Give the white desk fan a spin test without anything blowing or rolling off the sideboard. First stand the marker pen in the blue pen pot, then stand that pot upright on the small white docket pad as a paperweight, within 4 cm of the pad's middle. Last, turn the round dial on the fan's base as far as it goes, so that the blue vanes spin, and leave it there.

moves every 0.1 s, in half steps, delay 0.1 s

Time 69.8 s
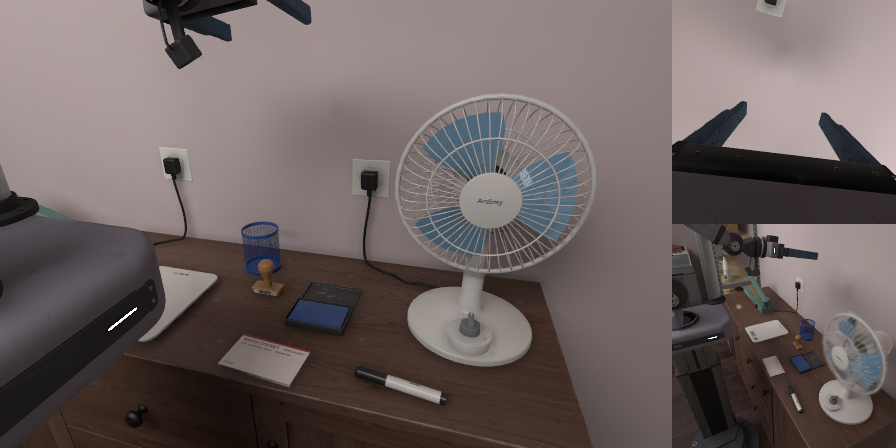C523 R474490416536520591407514534128e423436291

hold
R501508499500502503500
R504518496497504506500
R512540492494510511500
R517566486489516518490
R525590480486520524500
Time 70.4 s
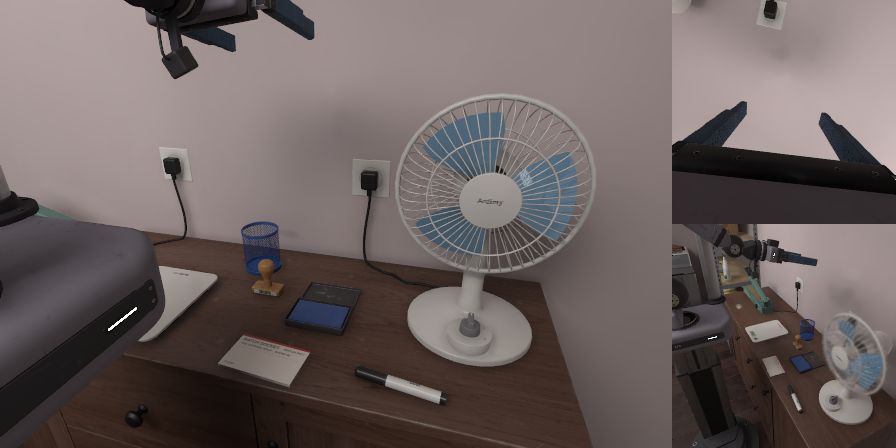C523 R476496415540525588408509539118e424436292

R528612471481524529484
R529622464478526532500
R528626463478526532483
R527624461479528530500
R527624458482532531480
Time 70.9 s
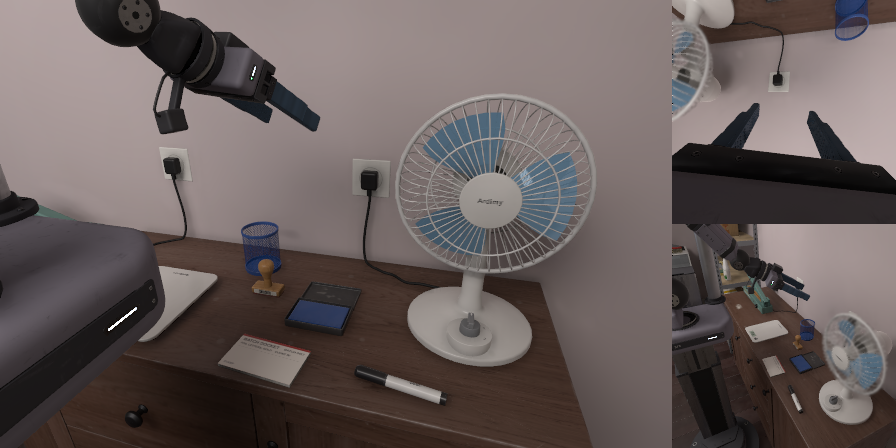C523 R484531405548555568421492561085e430436307

R528620454485536528500
R530616453488542522481
R536614447490548515500
R539610442490552510500
R542606436490556504500
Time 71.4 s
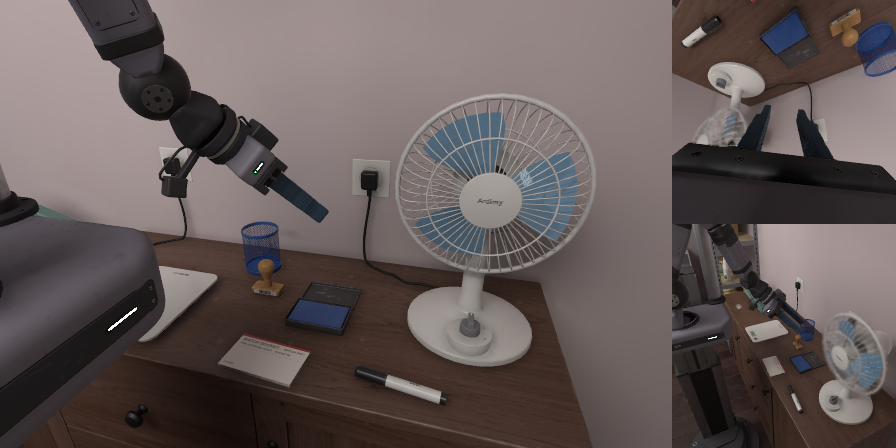C523 R492560393557570543451487586046e437441326

R539604433490560501500
R533606430489564502500
R526604432490564504500
R518594437490560504500
R512578445491552505500
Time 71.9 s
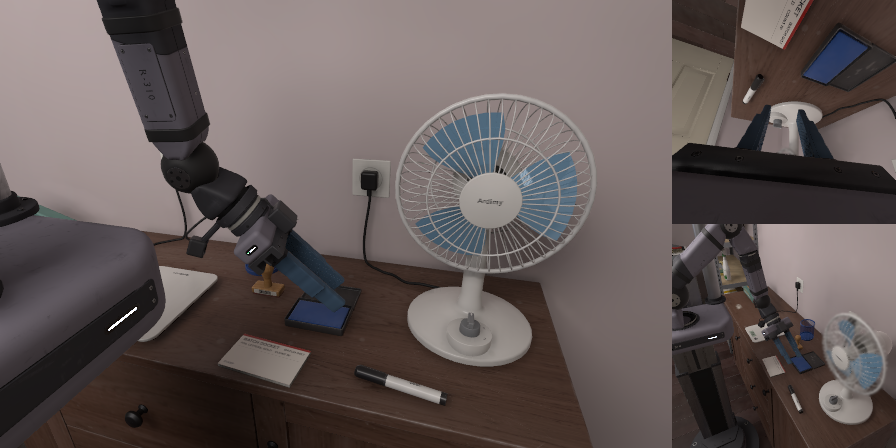C523 R501588375567574499506496600046e444460351

R506556462494538505500
R504536475497524503500
R502520487499512501500
hold
R499500499
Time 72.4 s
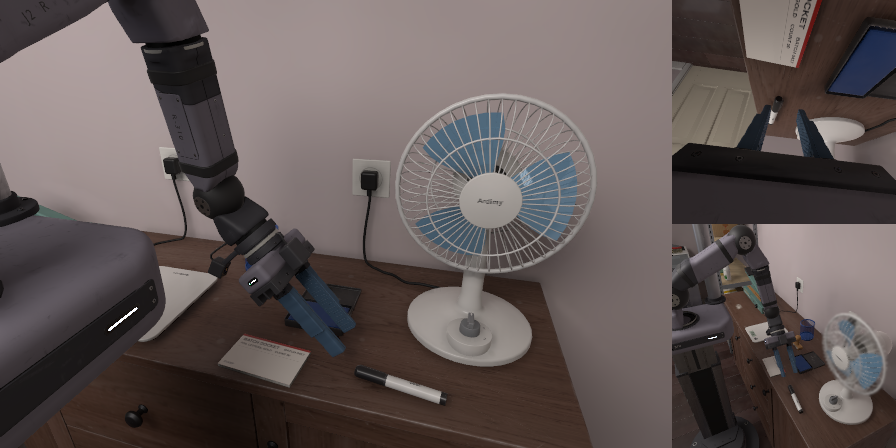C523 R502600367562575479532501595046e449473360

hold
R500500500
R507504496
R517512489
R529528478
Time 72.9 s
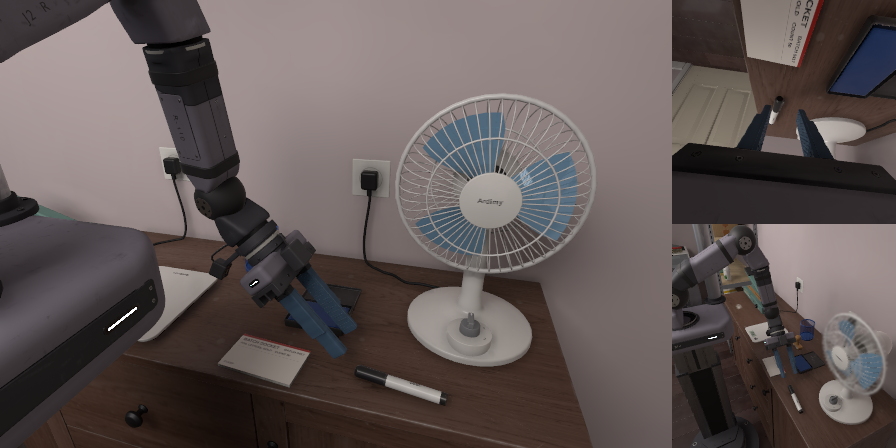C523 R504601366562575479531501595046e451474360

R543544470500502500500
R541546473
R526536484
R510520493
R504508499
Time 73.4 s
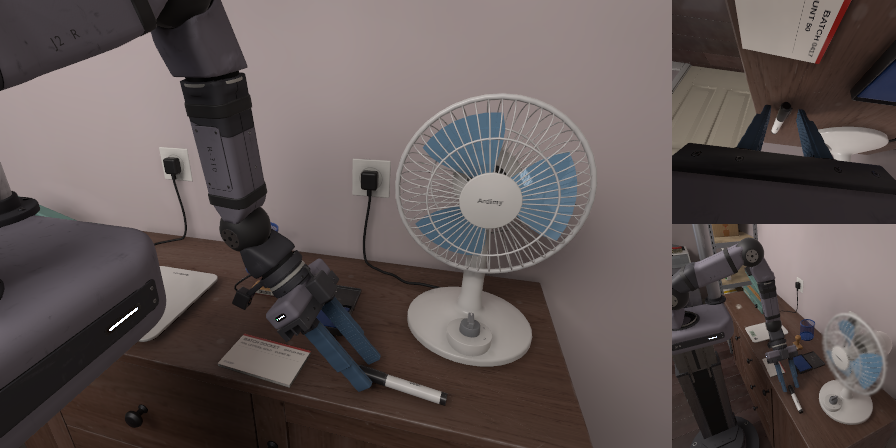C523 R511610360562576478532501595046e458481360

hold
R500500500500500500467
hold
hold
hold
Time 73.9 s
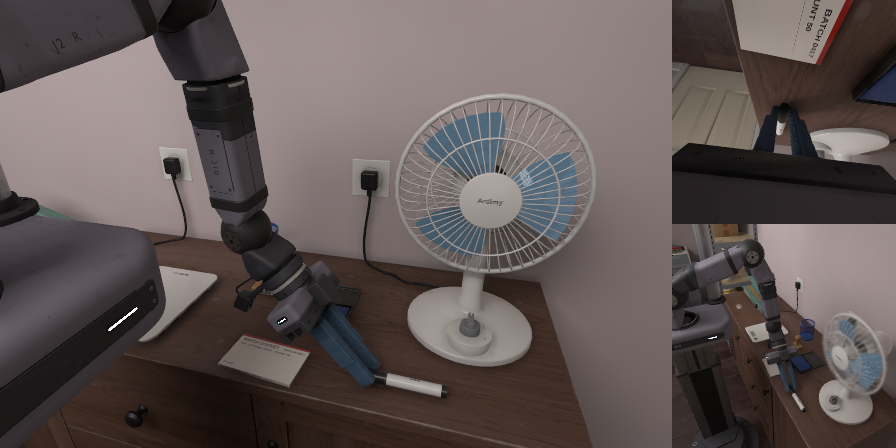C523 R512610360562575478532501595019e459482360

hold
R500500500499500499493
R500500500500500500504
hold
hold
hold
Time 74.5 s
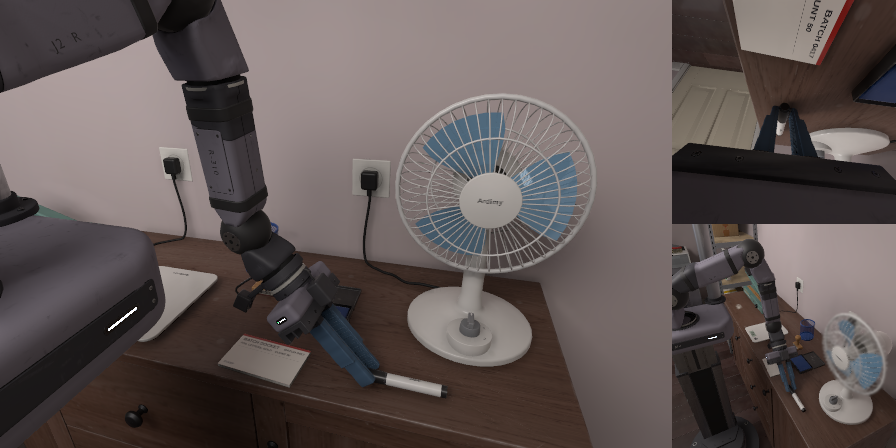C523 R511610360562575478532501595019e459482360

hold
R500486500
R500468503497496500500
R492450515489476500500
R485438528479454501500
R479436545469434499500
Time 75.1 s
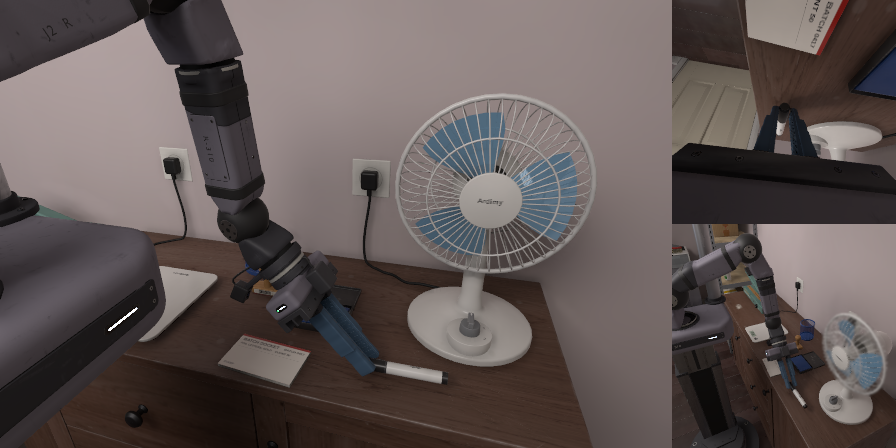C523 R510602363564575482520506598019e455473358

R474444554465422497500
R471452563463416496500
R468456565465416495500
R467460567468416492500
R467462570469414490500
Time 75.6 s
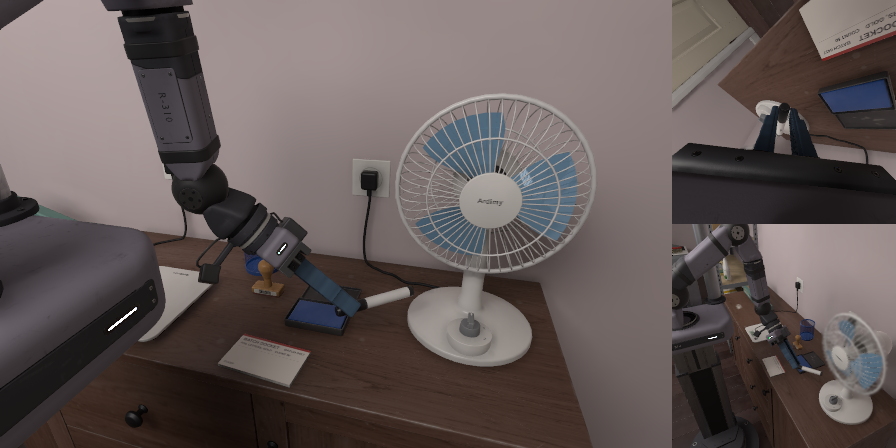C523 R503588379570571510451538578019e446463353

R464462572471414489500
R461462572471414486500
R458462572472414482500
R455462572475414479500
R452460572475414477500
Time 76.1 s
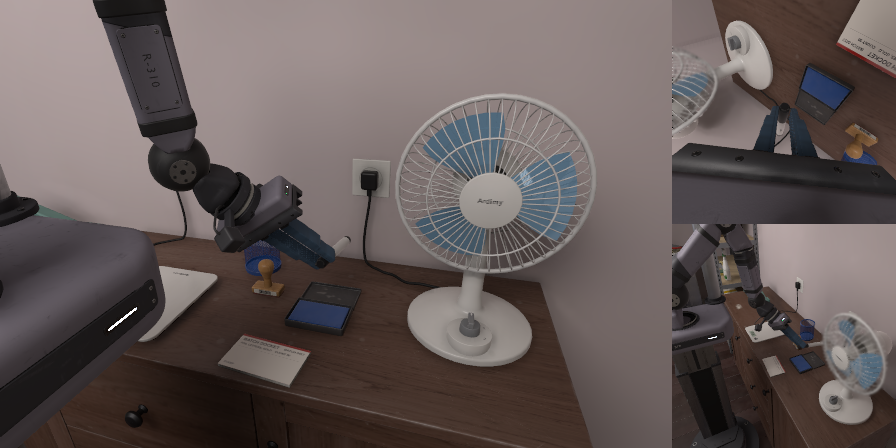C523 R494579396559570540420559515019e444456347

R451458571477416472500
R450458569477418467500
R447458569479418463500
R448458568480420458500
R451458565482422454500
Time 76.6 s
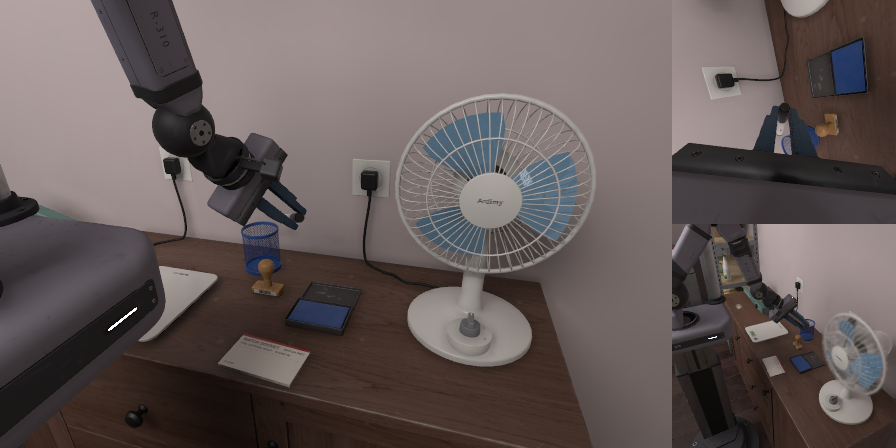C523 R479567417535568564463573442019e442449339

R453460564480424450500
R456462561481426447500
R456466561482428446500
R457470559481430444500
R458480558479432443500
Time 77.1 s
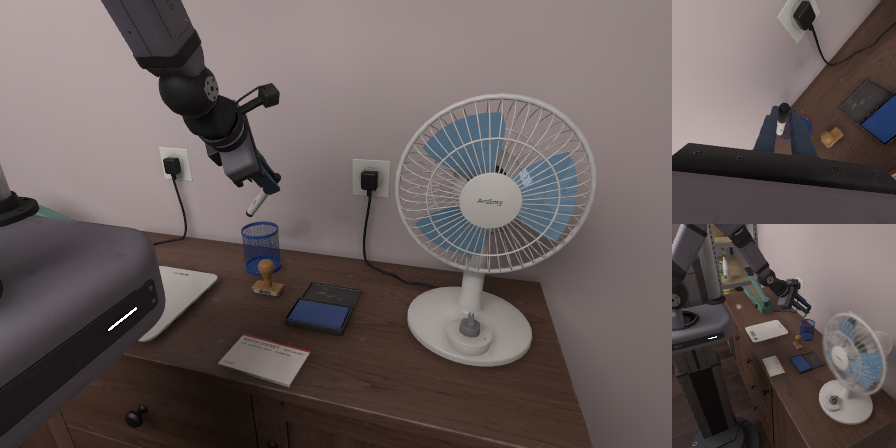C523 R468557433521568570538561430019e439448338

R460486557481432441500
R463494548482434443500
R468500541482438448500
R476504530487452460500
R485506519491468473500
